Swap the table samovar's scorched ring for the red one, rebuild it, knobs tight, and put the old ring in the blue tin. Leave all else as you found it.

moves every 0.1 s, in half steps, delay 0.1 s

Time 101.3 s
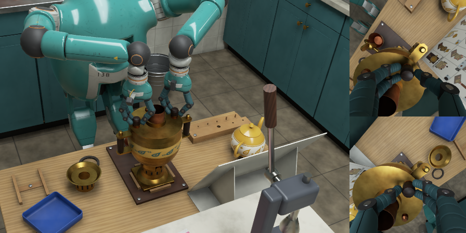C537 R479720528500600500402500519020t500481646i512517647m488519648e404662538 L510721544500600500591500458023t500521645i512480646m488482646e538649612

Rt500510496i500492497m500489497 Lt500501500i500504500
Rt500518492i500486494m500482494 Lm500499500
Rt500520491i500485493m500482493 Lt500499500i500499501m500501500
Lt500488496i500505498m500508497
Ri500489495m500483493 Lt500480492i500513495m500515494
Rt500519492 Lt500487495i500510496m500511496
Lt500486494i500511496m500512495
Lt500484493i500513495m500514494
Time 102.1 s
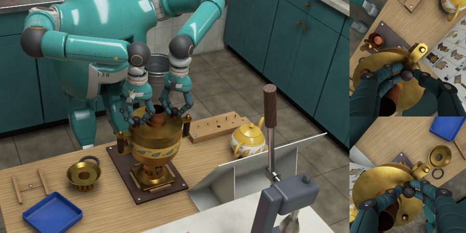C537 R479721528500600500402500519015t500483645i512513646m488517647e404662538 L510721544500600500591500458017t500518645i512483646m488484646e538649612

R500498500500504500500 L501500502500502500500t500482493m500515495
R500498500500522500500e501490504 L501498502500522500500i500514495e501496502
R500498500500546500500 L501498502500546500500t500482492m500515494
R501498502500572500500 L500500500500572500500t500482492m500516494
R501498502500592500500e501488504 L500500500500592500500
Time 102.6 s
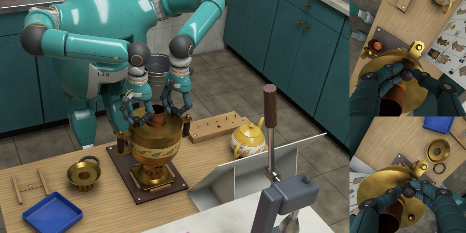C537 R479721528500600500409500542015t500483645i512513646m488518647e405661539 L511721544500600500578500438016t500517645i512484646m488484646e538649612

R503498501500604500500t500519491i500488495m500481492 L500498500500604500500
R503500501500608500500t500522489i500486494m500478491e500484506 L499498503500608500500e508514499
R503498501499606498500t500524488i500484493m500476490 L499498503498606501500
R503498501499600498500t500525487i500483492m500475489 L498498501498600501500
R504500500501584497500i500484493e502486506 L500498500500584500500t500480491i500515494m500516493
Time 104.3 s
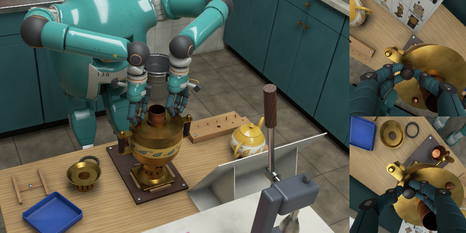C537 R478720529500600500529500596015t500483645i512511645m488519647e405655541 L510721544500600500449500414017t500518645i512483646m488486646e542656611

Rt500496500i500504500m500504500 Lt500503500i500496500m500496500
R504494499t500487500i500519500m500512499 L500496500t500513500i500487500m500484500
R499472498t500479501i500526501m500518500 L503474501t500520500i500477499m500478500
R493450498500502500500t500473501i500536500m500524500 L508450504500502500500t500526500i500474500m500473500
R472448500500512500500t500472501i500534500m500527500 L519446512497512499500t500528500i500473500m500472500
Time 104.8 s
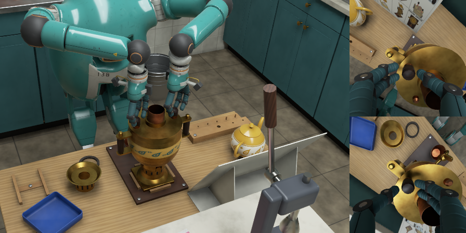C537 R479718528500600500529500596039t500471645i512525646m488530647e405654541 L511719544500600500449500414041t500530645i512471646m488472647e542655611

R455462500500522500500t500474500i500530500m500528500e459470505 L529462521494524496500t500527500i500476500m500471500
R444484499500530500500t500471499i500521500m500527499 L534482523492532495500t500529500i500472500m500471500
R442502498500536500500t500481500i500515501m500517500 L534496523492536495500t500528496i500472495m500475496e532492539
R439512497501538502500i500510500m500512499 L537506525492536495500t500524492i500474491m500475491
R439512497501538502500t500494500i500507500 L535504525492536495500t500515493i500484492
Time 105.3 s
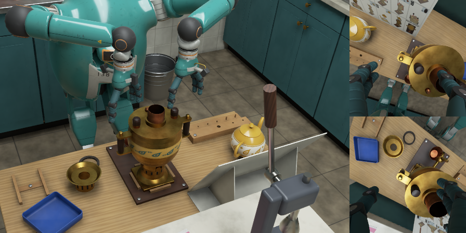C537 R467710528501600500549500587121t500430646i512567647m488569647e393649542 L518710549503600494431498428126t500572645i512429646m488430647e548651620

R439518497500536500500t500497499 L538504526492536495500t500507496
R437530498502536499500 L537504525492536495500t500503498
R437548496502536499500e443510502 L538506526492534495500t500502498
R438566493501534502500e446512503 L538508526492534496500
R446584492501526502500 L540510528492536496500t500501499
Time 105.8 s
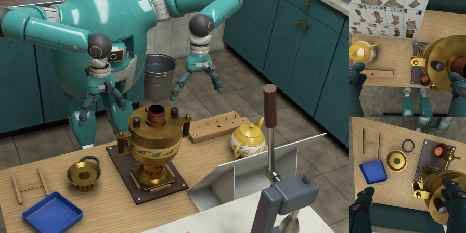C537 R450718527501600500576500564126t500425645i512574647m488574646e377650542 L528712556504599484410497456126t500587638i512413639m488414639e558653632

R457596493500518500500 L543512529492536495500
R463600492500514500500 L548514531490536495500
R466602494500514500500e486536490 L551518532489534498500
R473606495500510500500e496536489 L557526538489534498500e524514576
R481600494500506500500e504540488 L562532541489534498500e519516580
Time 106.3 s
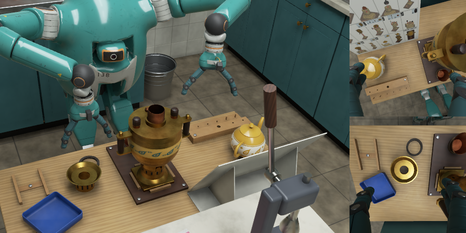C537 R438743525500600500587500549126t500424645i512574647m488574646e369659540 L540715564501597475401498488126t500588637i512413639m488414639e566658648

R490582497500504500500e510536488 L570540544485532501500
R496564500e511528489 L580552547486530503500
R500532500 L582556548486528503500
L581558551486526503500
L583556550484526504500
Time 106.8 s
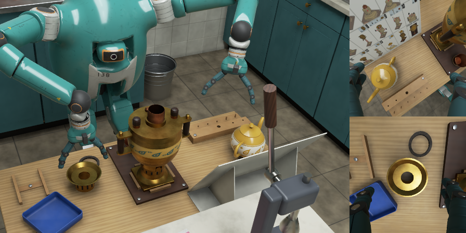C537 R435763525500600500589500546126t500424645i512574647m488574646e371668537 L559728576491593464402497518126t500588637i512413639m488414639e571665670

R500500500 L580558549484526504500
L582558548484528504500
L582558548486528503500
L582560548486526503500
L574554545486524503500
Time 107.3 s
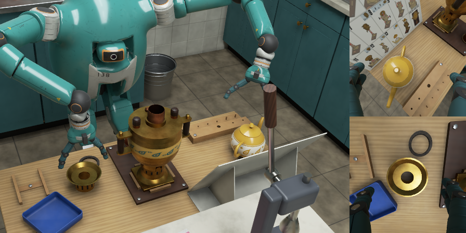C537 R435763525500600500589500546126t500424645i512574647m488574646e371668537 L582743590477587456409497542126t500588637i512413639m488414639e571670682

L552538532490518502500
L527520515494510500500
L514512508497506499500
L514512508498506501500e506526504
Re496504500 L514512510496506501500e504546511
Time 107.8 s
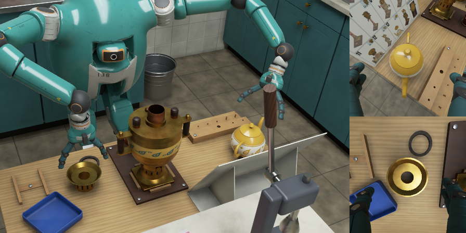C537 R435763525500600500589500546126t500424645i512574647m488574646e371668537 L594752597469583453416500555126t500588637i512413639m488414639e572675680

Re498504501 L513512512e503540514
Le501518508
Re504494500
hold
hold
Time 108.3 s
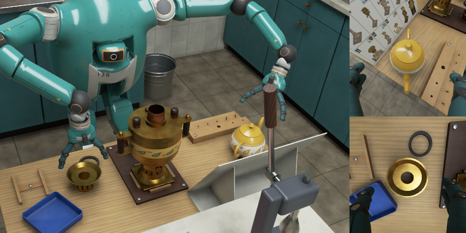C537 R435764525499600501589500546126t500424645i512574647m488574646e371668537 L596754599467582453418500557126t500588637i512413639m488414639e573683682

hold
hold
R498522501 L492518490
R498548501 L484536480
R497560499 L479552472
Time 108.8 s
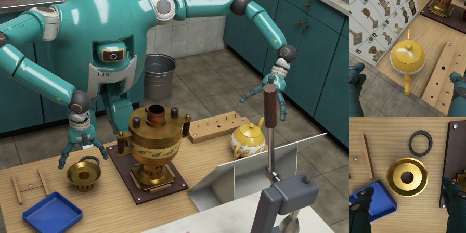C537 R435765525500600500589500546126t500424645i512574647m488574646e371668537 L596755598467582453418500557126t500588637i512413639m488414639e573683682

R499558498 L477556466500498500500
R497554499497500499500 L475558469
R500546500 L478554470
R500524500 L480552469
R500508500 L481552471
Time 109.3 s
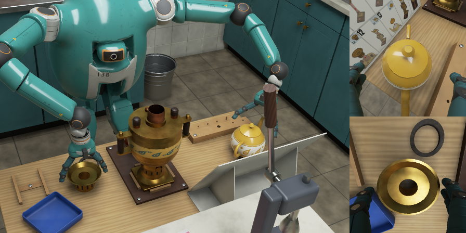C537 R435780525500600500589500546126t500424645i512574647m488574646e374677535 L589770590467582453418500557126t500588637i512413639m488414639e574692676

L482546475
L486534480
L491518488
hold
L500500500
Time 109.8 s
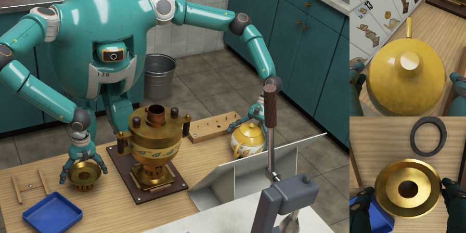C537 R435781525500600499589500546126t500424645i512574647m488574646e375678535 L585780584467582453418500557126t500588637i512413639m488414639e573699670

hold
hold
L500500500
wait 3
Rt500506500i500495500m500495500 Lt500497503i500505503m500504503
hold
Rm500495500 Lt500496503
Rt500504500i500496500m500496500 Lt500493504i500504503m500504503
Rt500504500i500496500m500495500 Lt500493504m500505503
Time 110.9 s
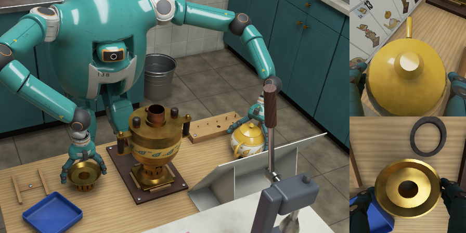C537 R435781525500600499589500546122t500430645i512569647m488569647e375678535 L585780584468582453418500557126t500585640i512417641m488417641e573699670

Ri500496500 Lt500495503i500503502m500505503
Rt500503500i500496500m500496500 Lt500497502i500505503m500505503
Rt500503500i500496500m500496500 Lt500497502i500505503m500505503
Rt500502500m500496500 Lt500497502i500505503m500505503
Rt500498500i500497499m500501500 Lt500502499i500505502m500501500
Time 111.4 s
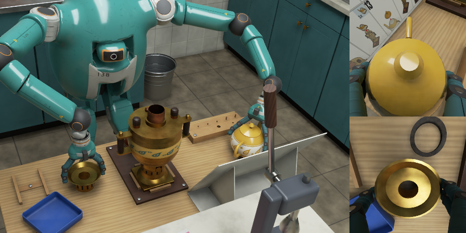C537 R434781525500600499589500546111t500435645i512563647m488563647e375678535 L585780584468582453418500557126t500579644i512422645m488423645e573699670

Rt500505502i500497501m500496501 Li500506501
Rt500517503i500489502m500488502
Rt500530502i500482502m500478502 Lt500492503i500503501m500505502
Rt500532501i500478502m500477502 Lt500480507i500510504m500514505
Rt500531500i500477501m500475501 Lt500469509i500519506m500523507
Lt500470507i500524506m500524506
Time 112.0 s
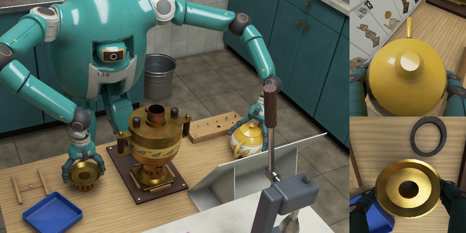C537 R434781525500600499589500546105t500438646i512560647m488561647e375678535 L585780584468582453418500557126t500575645i512428647m488426646e573699670

Lt500470506i500527505m500526506
Rt500530501 Lt500472505m500526505
Li500527505
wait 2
R497472499e495478504
R493440498
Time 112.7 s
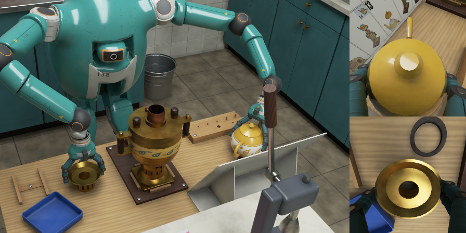C537 R434780525500600500589500546104t500438645i512559647m488560646e375678535 L585780584468582452417500556122t500569646i512431647m488430647e573699671

R490412497
R489398500
R493388498e465446522
R496390500e476446522
R503390501
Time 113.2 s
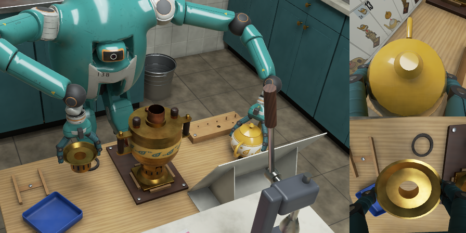C537 R432755524501600499589500546104t500438645i512559647m488560646e366665539 L585780584468582452417501557122t500569646i512431647m488430647e573699671

R507388502
R510390503
R511390502
R513390501e504462516 Lt500475505i500527504
R516392503e512460515
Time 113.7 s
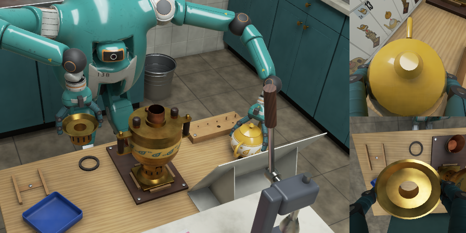C537 R434725525500600499589500546104t500438645i512559647m488560646e362654544 L585780584468582452418501557121t500569646i512431647m488430647e573699671

R528396507e523462511
R547406510e543464505
R570428515e566468499
R590452518e586474496
R603474519e599482495
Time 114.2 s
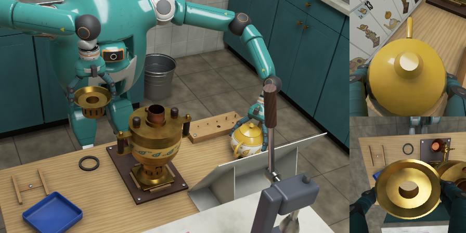C537 R447701527500600499589500546104t500438645i512559647m488560646e372644546 L585780584468582452418501557121t500569646i512432647m488430647e573699671

R606492522e602490498
R609498523e602494505
R606496522e600496512
R608496521e603502517
R602496522e598508521
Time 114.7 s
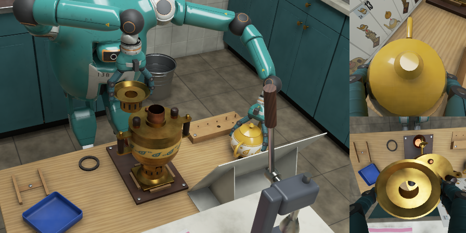C537 R476698533500600499589501546104t500438645i512559647m488560646e400641547 L585780584468582452418501557121t500569646i512432647m488430647e573699671

R586498519e584514520
R561498514e560510518 Li500528505
R532500505e532504512
Re506500504
hold
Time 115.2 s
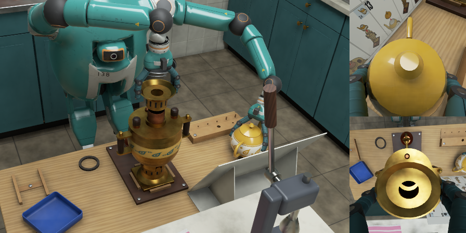C537 R493698537500600499589501546104t500438645i512559647m488560646e420644551 L585780584468582452418501557121t500569646i512432647m488430647e573699671

hold
R500516500
R501538502502500499500
R500546500
R500544500
